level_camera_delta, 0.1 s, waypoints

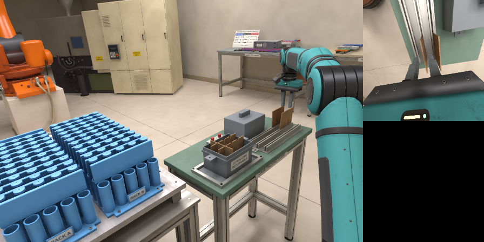R 471 417 1114, 0 100 -1, -68 0 73, 24. Camera 536, -3 38 92, 100 8 0

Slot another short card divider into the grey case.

R510501508500504499500
